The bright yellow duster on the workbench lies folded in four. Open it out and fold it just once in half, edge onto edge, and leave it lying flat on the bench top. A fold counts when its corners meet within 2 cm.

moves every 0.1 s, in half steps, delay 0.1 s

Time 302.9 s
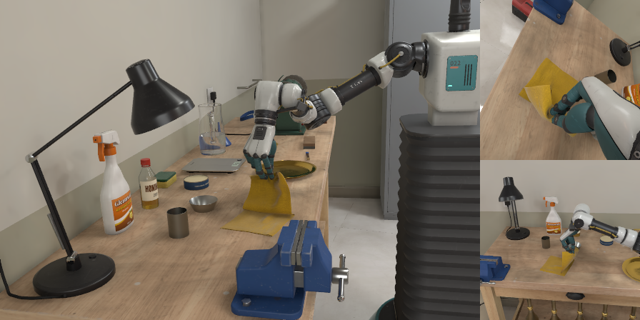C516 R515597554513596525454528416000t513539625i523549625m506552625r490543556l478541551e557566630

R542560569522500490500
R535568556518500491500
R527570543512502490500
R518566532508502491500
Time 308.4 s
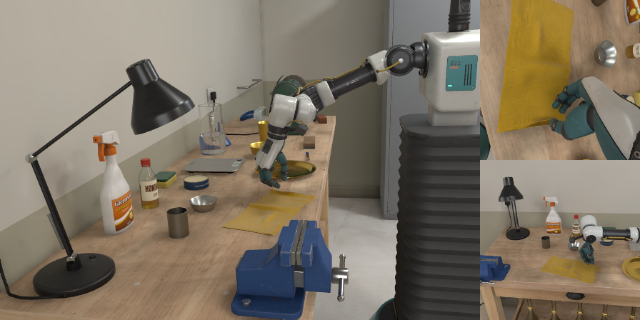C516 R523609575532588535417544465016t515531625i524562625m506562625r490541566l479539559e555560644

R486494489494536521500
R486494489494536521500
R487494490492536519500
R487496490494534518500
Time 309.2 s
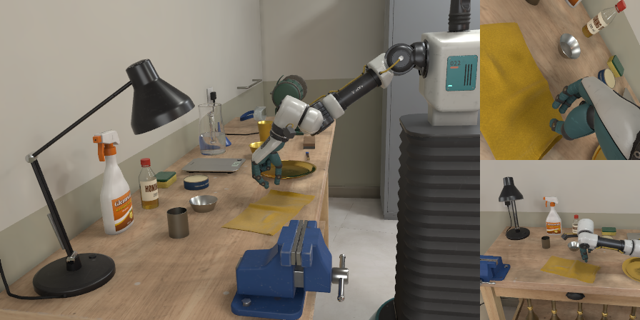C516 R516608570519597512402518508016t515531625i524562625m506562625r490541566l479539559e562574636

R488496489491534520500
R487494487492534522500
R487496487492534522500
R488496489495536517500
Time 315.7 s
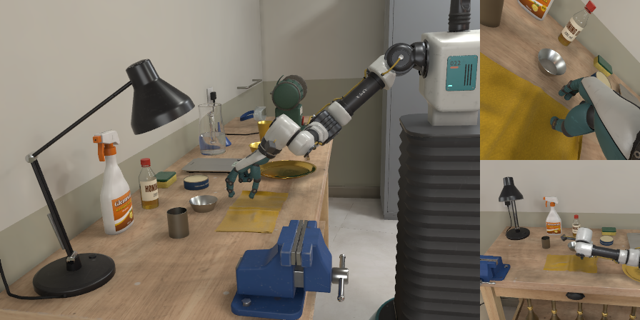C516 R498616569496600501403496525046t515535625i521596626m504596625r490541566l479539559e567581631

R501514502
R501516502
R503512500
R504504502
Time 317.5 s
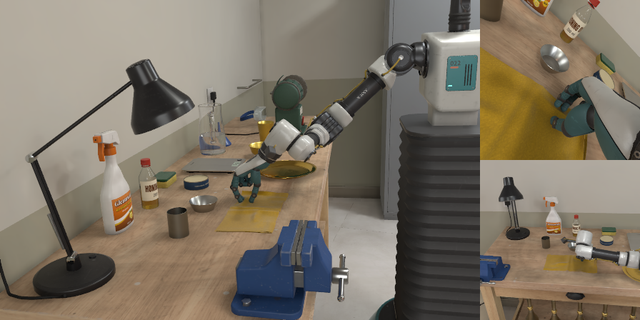C516 R498620569496600501403496525017t516536625i521568626m504567625r490541566l479539559e569583631

R503496500501500504500
Rt500505500i502495500m501495500
Rt500505500i501494500m500495500
Rt500506500i500494500m500495500
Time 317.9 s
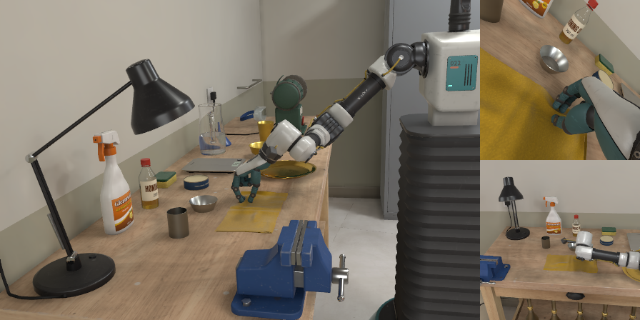C516 R498620569494600501403494525008t515540625i524563626m506563625r490541566l479539559e569583631

Rt500506500i500494500m500495500
Ri500493500m500495500
Rt500505499i500493500m500494500
Ri500492499m500494499
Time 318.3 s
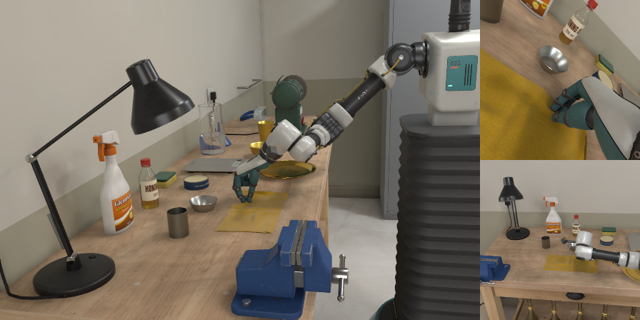C516 R498619569494600501403494525000t515542626i524557627m506558626r490541566l479539559e569583631

Ri499491498m500493499
Ri499492498m500492499
Ri499496499
Rt501513496i498494498m499495497r500500499
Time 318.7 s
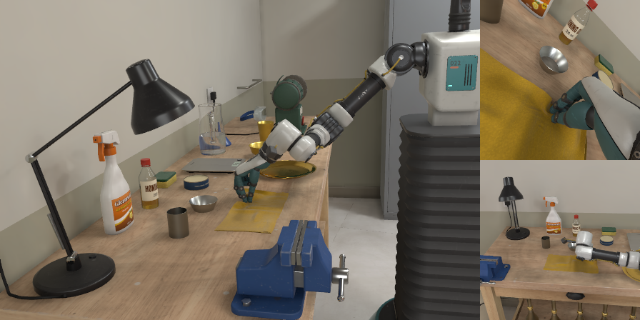C516 R498619569494600501403494525000t515540626i525551626m507554627r490541566l479539559e569583631

Rt502522493i497491497m499491495r500500497l500500498
Rt503529489i496487495m499488493
Rt503529489m499487493r500500497l501500497
Rt503527489r500500497
R507484499l501501498
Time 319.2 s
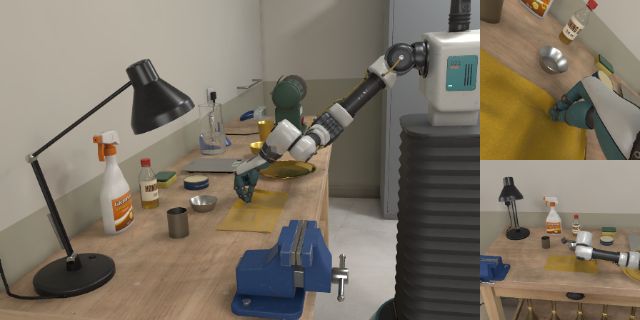C516 R498619569494600501403494525000t515544625i524547625m508555627r490541563l479539557e569583631

R517460496r500500497l500500498
R525436493l500500498
R529426492r500501497l500500498
R525438496r500501497l500501498
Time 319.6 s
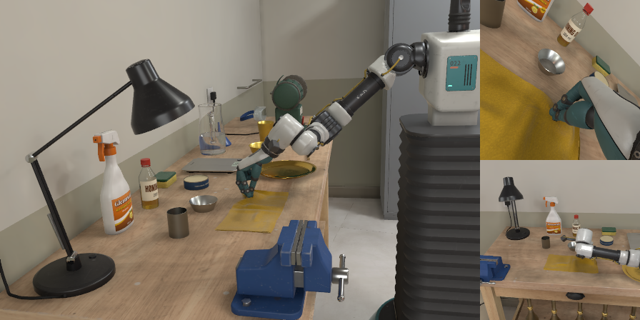C516 R501613569494600501403494525000t515544625i525547625m507555627r490540560l479540555e568581632

R516466497l500501498
Rr500501498l500501498
hold
Rl500501499
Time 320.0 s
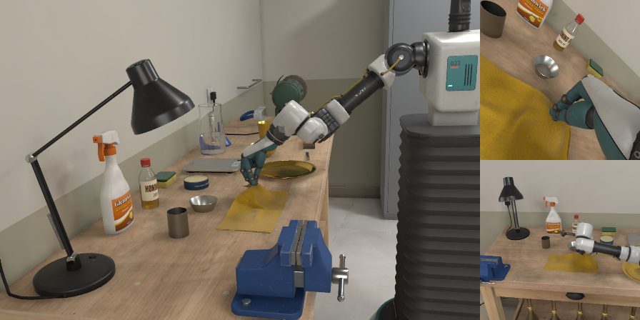C516 R504606568494600501403494525000t515544625i525547625m507555627r490541557l478541552e566579632

Rr500501499
hold
hold
R537472491503500510500
R570450482506498521500
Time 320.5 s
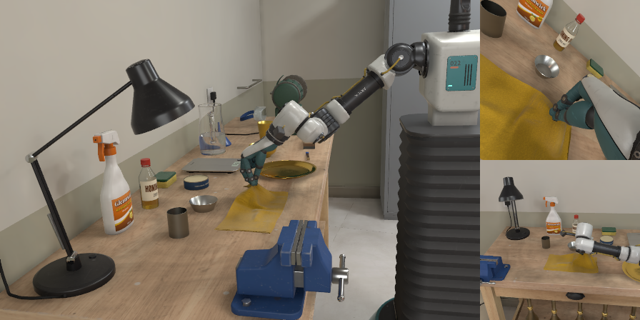C516 R504606568494600502403494525000t515544625i525547625m507555627r490543556l478542551e566579632

R594446473504494527500
R595462475501492527500
R594482476500494523500
R590498478501496517500
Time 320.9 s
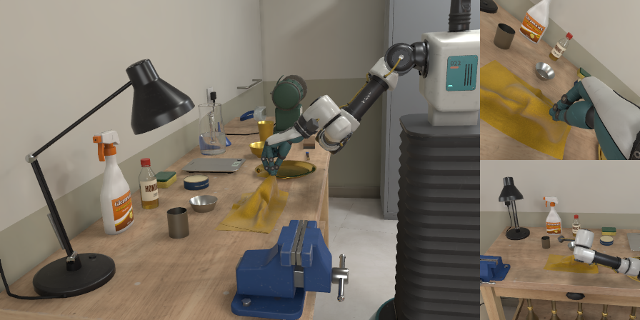C516 R520597564477597502405477521000t515545625i525547625m507555627r490543556l478542551e575589627

R591516476502502512500
R592532474505506506500
R588552475505508503500
R579566477507506502500
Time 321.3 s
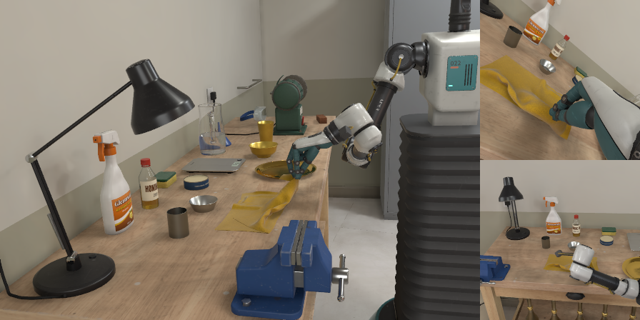C516 R538601559470595505407470523000t515545625i525547625m507555627r490543556l478542551e594601619

R561570484505502503500
R545564489505500503500
R525538496
hold
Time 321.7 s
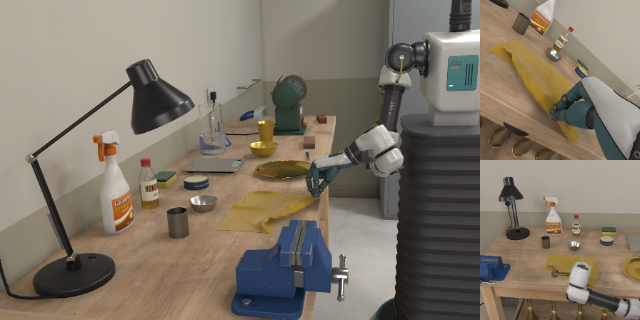C516 R549615556468594509409467523000t515545625i525547625m507555627r490543556l478542551e612607616

hold
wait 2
Rt503521491i497494497m498489493
Rt501505497i499504500m499499496r500499502l501498502
Rt500485500i500516502m499510498r500498507l500499504
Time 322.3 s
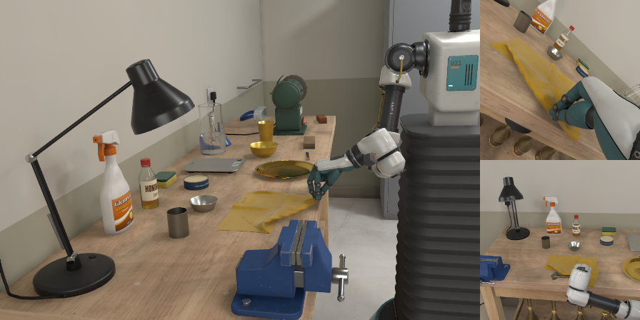C516 R549616556468594509409467523000t514545625i525547625m507555627r490543556l478542551e614608616

Rt501481499i501520501m500514499r500498509l500498505
Rt501479500i501518500m500514501l500499504
Rt500489500i499511499m500507501r500500504l500500502
Rt500496500m500501500l501500502
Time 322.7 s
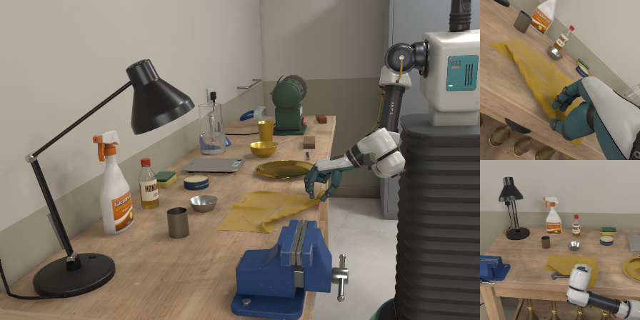C516 R549615556468594509408467523023t515528624i525565626m507568625r490540565l478539556e614608616

hold
Rl500500502
Rl500500502
hold
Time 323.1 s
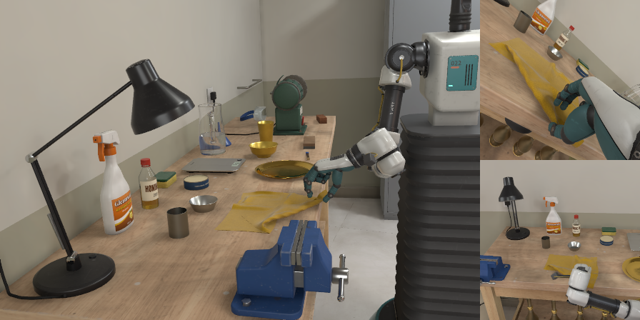C516 R549615556468594509409467523030t515524624i523569625m507569625r490540566l479539558e614607616

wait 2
R503478500500500497500
R501460502499500496500
R500440500496498495500
R501438502493498495500
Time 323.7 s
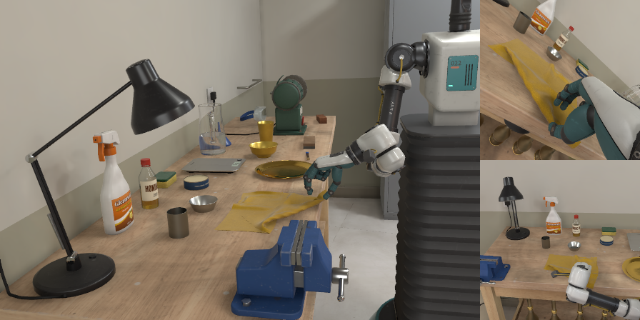C516 R549612556469595509408468523030t515524624i523569625m507569625r490540566l479539560e612607615

R501454502495500497500
R503478500
hold
R503496500
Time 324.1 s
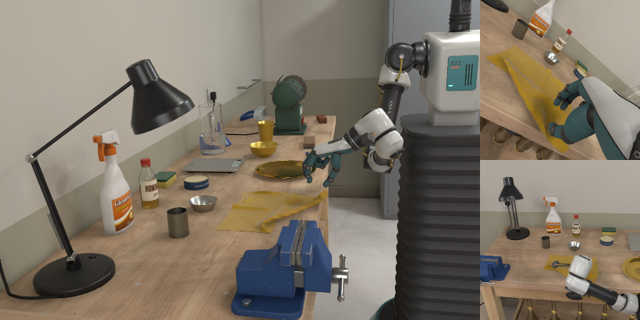C516 R549604556472596506407471523030t515524624i523569625m507569625r490540566l479539560e609605612

hold
R491498502502492499500t500488500i500512500m500512500
R472500500502478496500t500476500i500524500m500524500
R456502500502464493500t500472500i500526500m500528500
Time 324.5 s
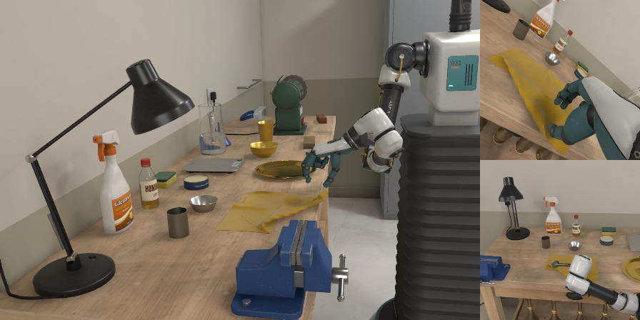C516 R548604556472596506406472520042t515518625i523576626m507575625r490540566l479539560e609605613

R452502501502460493500i500518500
R452500501503460495500
R452500498506462495500
R452500498508460494500
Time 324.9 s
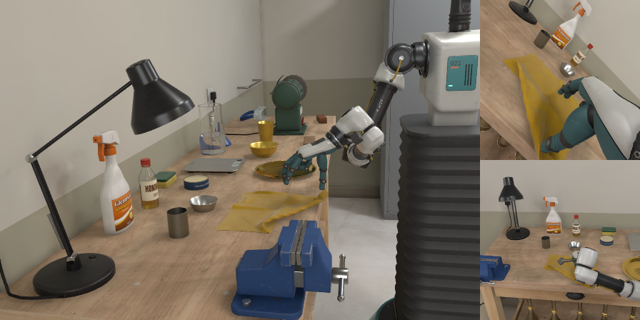C516 R538605556476597501403476494090t515494624i524599626m507599625r490540566l479539560e595602623

R452500498508460494500
R452500498509460492500
R451502496511462494500
R451502496512464493500
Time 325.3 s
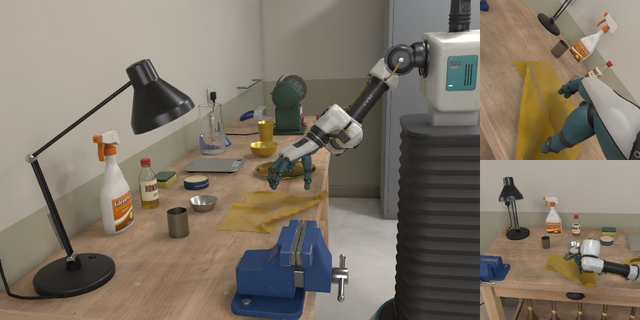C516 R528606555480598502407482467090t515494624i523599626m507599625r490540566l479539560e579593635

R452502495512464490500
R452500495511464488500
R452502495511462488500
R452502498508464488500
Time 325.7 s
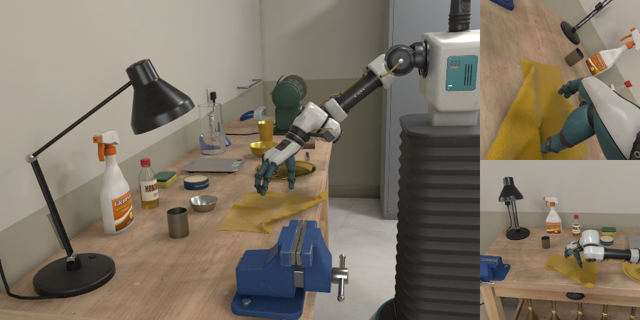C516 R518607554486599506418491444090t515494624i523599626m507599625r490540566l479539560e566579642

R452502498507464487500
R455500498506464488500
R456500497501464489500
R458500498498466491500
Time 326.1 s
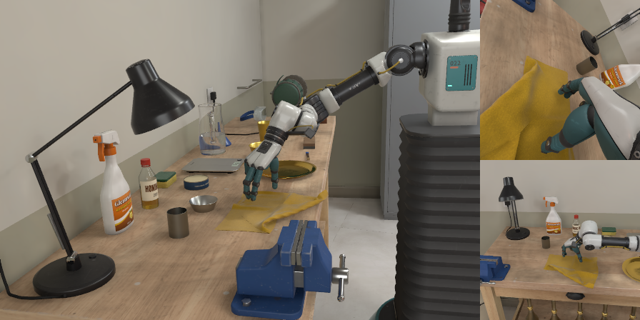C516 R509609554493599509434502425090t515494624i523599626m507599625r490540566l479539560e559568643

R458498498497468493500
R460500499496470495500
R460500499496472498500
R464504500494474499500
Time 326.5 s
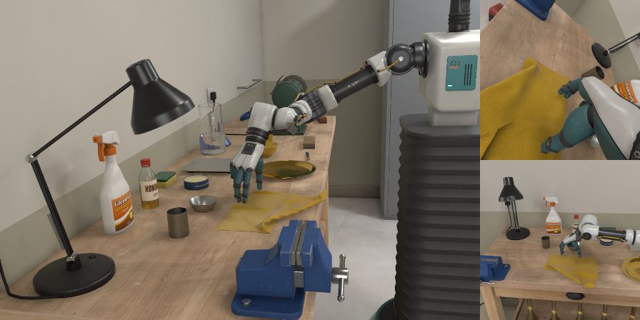C516 R500609553496600505452503412090t515494624i523599626m507599625r490540566l479539560e557565640

R467508501496474501500
R473516501496476498500
R480528501495478494500
R490528500497482493500
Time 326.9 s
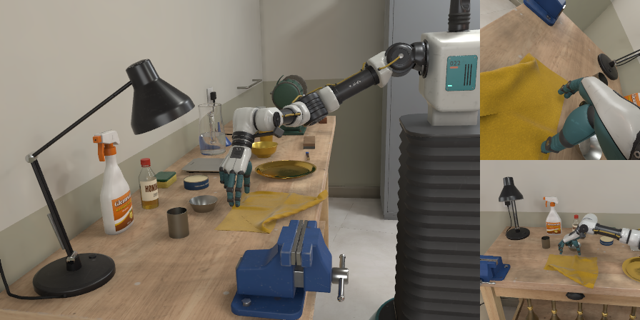C516 R493612553497600502468501405090t515494624i523599626m507599625r490540566l479539560e557565634

R497516500
R503502500499496498500
hold
hold
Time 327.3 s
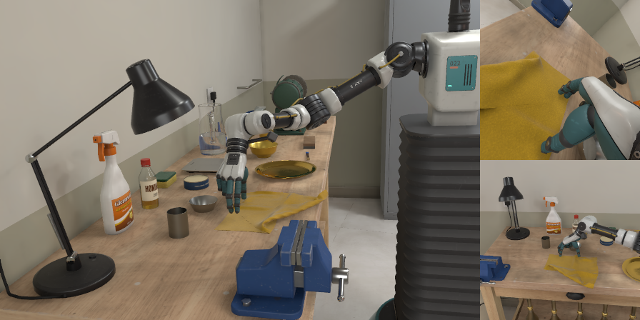C516 R492616552501600500474500403090t515494624i523599626m507599625r490540566l479539560e558566628

R504506502498502501500
R506516501
R510522500498500501500
R517518496
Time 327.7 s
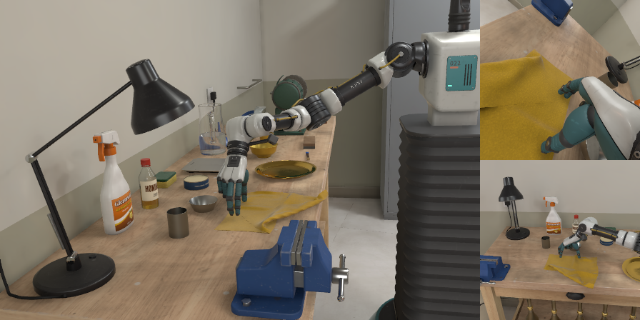C516 R493618552500600499473499404090t515494624i523599626m507599625r490540566l479539560e558567628

R541510490498498501500
R564502484500498500500
R579498480500496500500
R582498477
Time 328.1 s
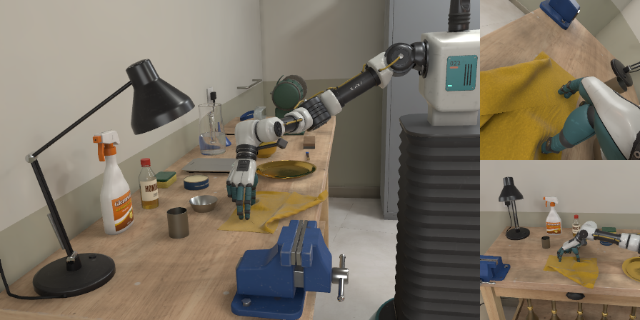C516 R501620550500600499475499403090t514494624i523599626m507599625r490540566l479539560e559569633

R582498477500496500500t501501500
R580498479t502501500
R579498477
R579498477499498498500
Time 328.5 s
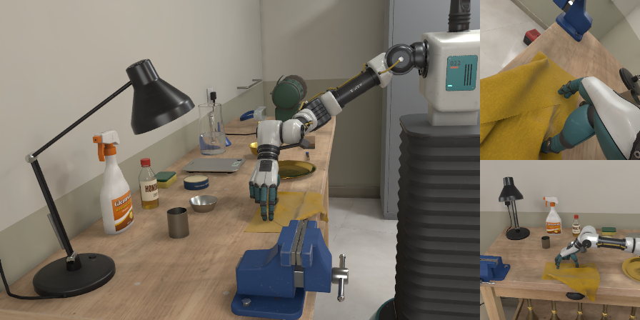C516 R516620546499600499477499403090t515494624i523599626m507599625r490540566l479539560e560571639

R579498477
R579498477
R578498476
R572498478
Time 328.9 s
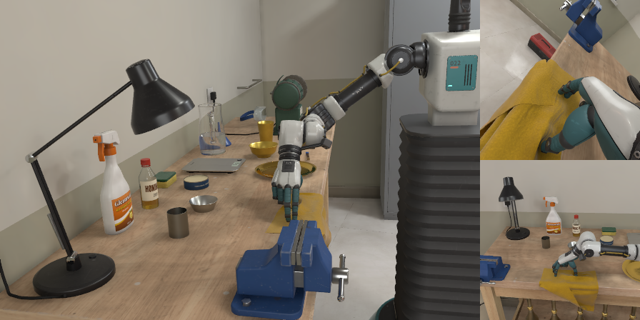C516 R531620542500600499477499403090t515494624i523599626m507599625r490540566l479539560e564577641

R548498487
R521498494
hold
hold
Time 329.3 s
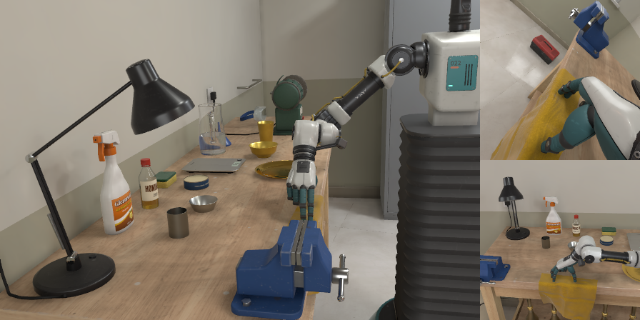C516 R539620539500600499477499403090t515494624i523599626m507599625r490540566l479539560e568582639

hold
R503498500
Rt500501501
hold
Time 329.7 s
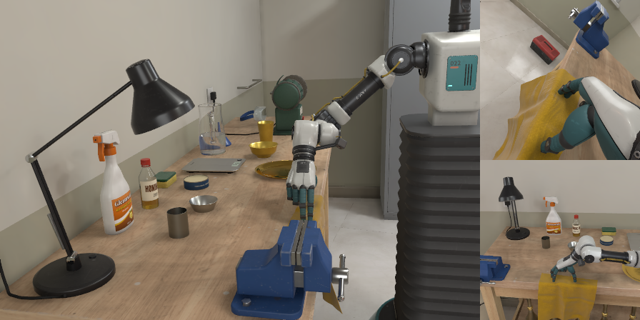C516 R539620539500600499477499403090t516494624i523599626m507599625r490540566l479539560e568582639

hold
Rt500499500i500502500m500499500
Rt500504500i500499500m500497500r500500499l500500499
Rt500510502i500495501m500494501r500500497l500500498
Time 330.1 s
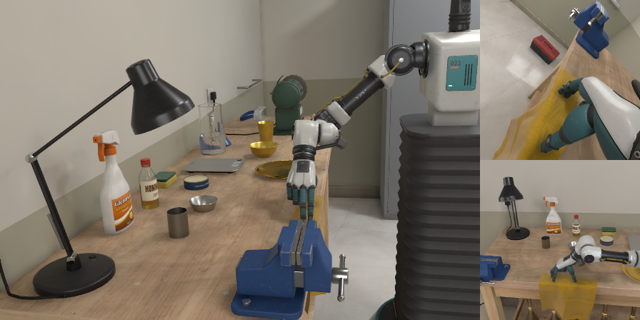C516 R539620539500600499477499403090t515494625i524600626m507599625r490540566l479539560e568582639

Rt500517502i500491501m500491500l501500497
Rt500514502r500500497
R500500500t500506500i500498500m500498500r500500497l501501498
R497502500t500500499l501500498
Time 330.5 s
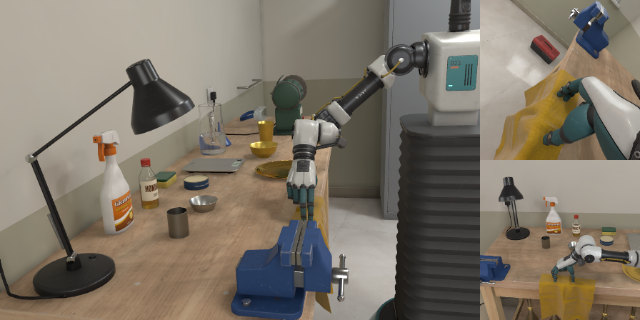C516 R539620539500600499477499403071t515505627i523592627m507590625r490540563l479539557e568582639

R484502503t500497499i500502499m500502500r500500497l500500498
R462502510501502504500t499497499i500502499l500500498
R440502515t499497499r499501498
R430500518501500507500r499501500l500501500
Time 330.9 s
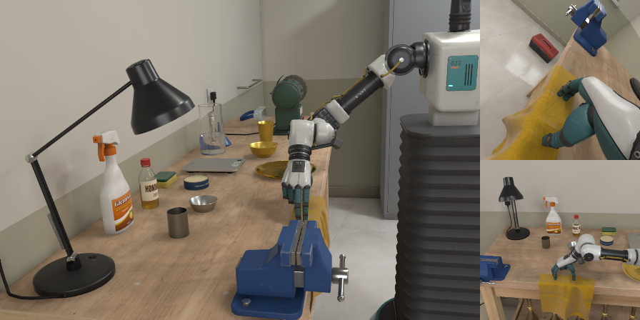C516 R535620540499600500477499403076t517502625i524594626m507592625r490540560l479540554e567581639

R424500520501500507500r500501502l500500502
R424500520501500507500r500500503
R424500520502500506500l500499502
R424500520502500506500t498500500r500500502l500499502
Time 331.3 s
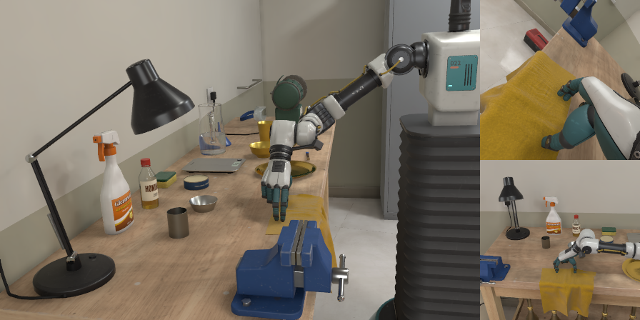C516 R520620544495600500477499403078t517500625i524594626m507592625r490541562l479540556e563576639

R424500520501500507500r500500502
R424500520501500507500
R425498522501500507500l501500501
R424500520501500507500t499500500
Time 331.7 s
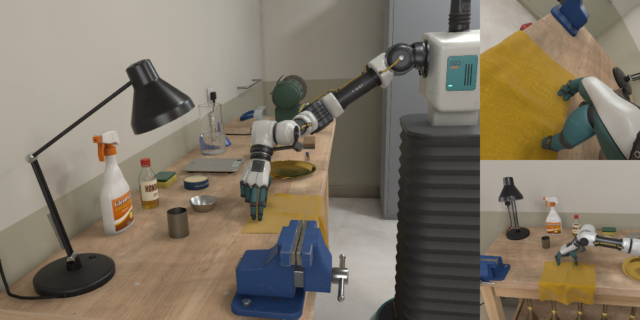C516 R505620547492600501477499403079t516499625i524595626m507592625r490541564l478539557e561573635

R424498520501500507500
R427498518501500507500
R428498519501500507500r500500501
R433498518501500507500
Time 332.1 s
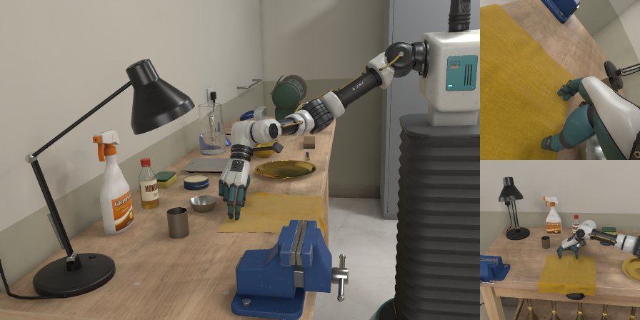C516 R489620551488599502477499403080t516499625i524595626m507592625r490541564l479539558e560570627

R450500515
R476500509
hold
hold
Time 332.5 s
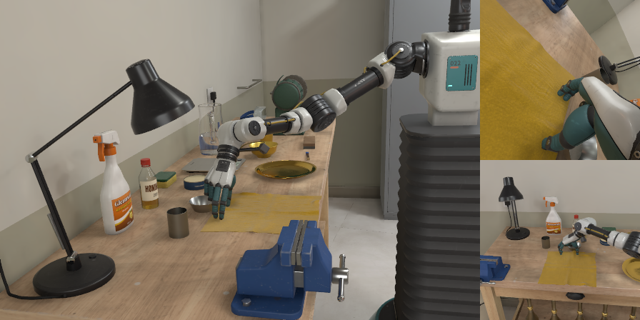C516 R480620553486599502477499403080t515498625i524595626m507592625r490541565l479539558e560566616

hold
Rt499500500i500501500m500501500
Rt500496500i500504500m500506500l500500501
Rt500491499i500509499m500511500r500499501
Rt500490498i500509499m500512500l500500501
Rt500492498i500508498
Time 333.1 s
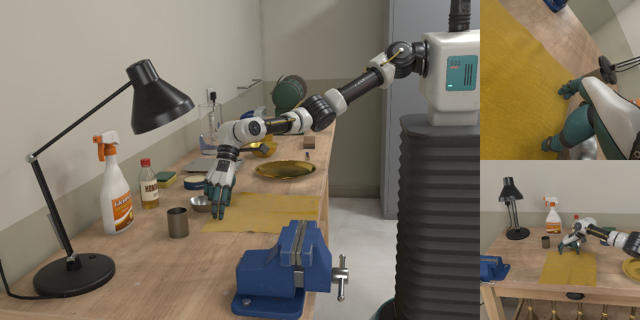C516 R480620553485599502477499403089t515495625i524599626m507598625r490541565l479539559e560566616

Rt501493498i500505498
hold
hold
hold
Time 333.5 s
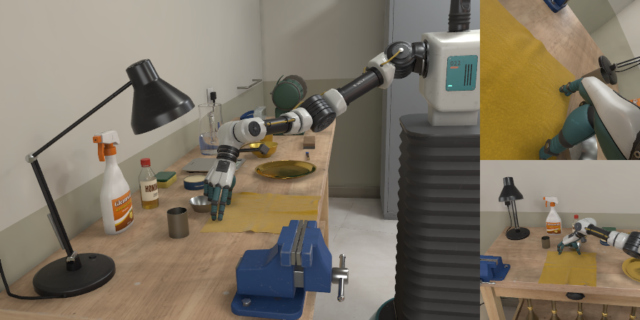C516 R480621553485599502477498403096t515485622i523605625m507606625r490540566l479539559e560566616

Ri501504499
hold
Rt500501500
Ri501502499
Rt500502500i501500500
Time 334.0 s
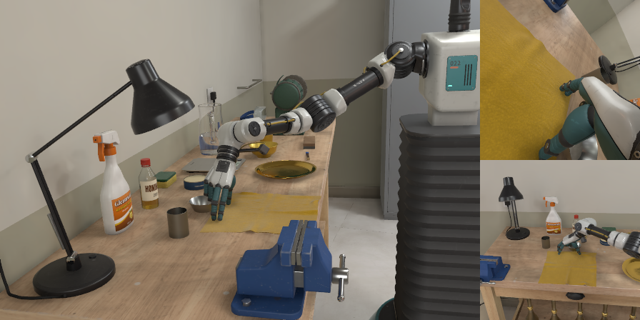C516 R480621553485599502477498403096t515485622i524608623m507606625r490540566l479539559e560566617

Rt500502501i500498501
hold
Ri499498501m499501500
R504496502i499498501
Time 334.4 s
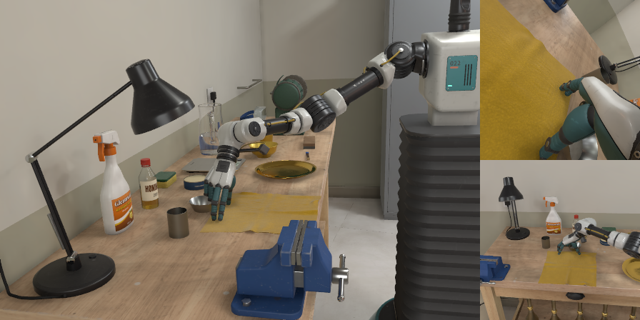C516 R480621553485599502477499403096t515487623i524607624m507606625r490540566l479539559e560566617

R504480502500502503500t501502501
R508450504501508504500
R509432508501516504500t500501500m501500500
R511442514498526501500
